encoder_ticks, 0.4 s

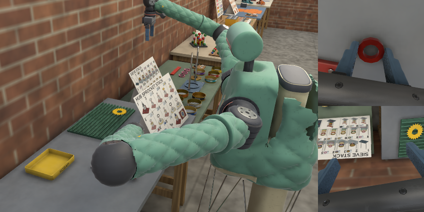R joints 142 77 -116 104 -73 112 -153, 609 -591 1260, 0 0 -100, 0 100 0, 110. L joints 106 54 -125 140 80 -69 77, 487 200 848, -1 0 -100, 15 99 0, 41. Torso joints 617. Base. Camera 188 1299 1738, 16 -88 -44, -98 -20 4
3668,2930,729,3226,1213,3322,304,110,3259,2660,631,3641,2956,1261,2918,41,617,0,0,2048

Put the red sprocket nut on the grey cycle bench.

3669,2930,730,3226,1213,3322,304,110,3241,2658,628,3639,2930,1264,2916,52,617,0,0,2048
